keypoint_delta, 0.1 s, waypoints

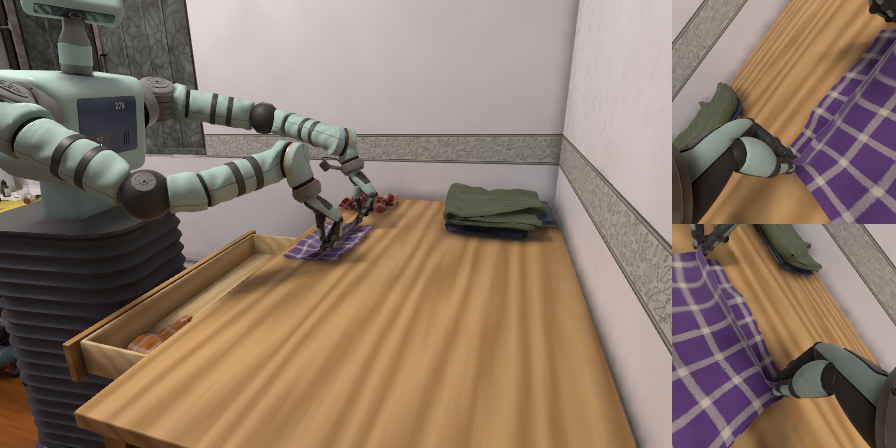R -41 341 899, -20 98 3, 97 20 -11, 0, tips 12 38 105, 18 43 106, 5 45 106. L 54 341 1109, -17 98 9, -84 -20 50, 0, tips 12 -38 104, 19 -41 105, 4 -39 105. Base. Camera 1160, -1 31 95, 100 4 0

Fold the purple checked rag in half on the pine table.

R506510495504502499504501499t505534481i497477487m499486492 L505510498503501498504500498t505468482i495523487m501511493 B501499500
